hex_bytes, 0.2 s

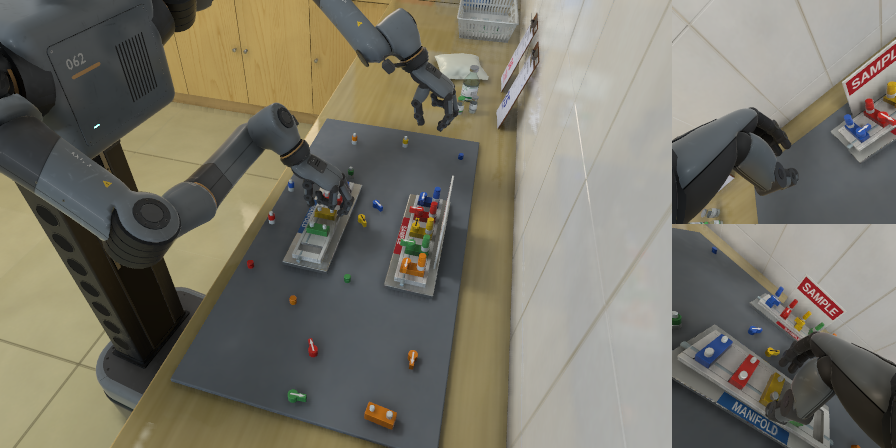R -21 685 785, -1 100 0, 96 0 -29, 56, tips 16 10 124, 27 82 125, 6 83 125, -13 40 66. L 226 579 960, 0 100 0, -95 0 31, 30, tips 17 -24 123, 26 -70 125, 6 -70 125, -13 -40 67. Base. Camera 755, 0 69 72, 100 0 0

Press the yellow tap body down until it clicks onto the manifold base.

7F688B7C080080080069C800800800800800800800800800800800800800800800800800800AFC800800800800800800800800800800800800800800800
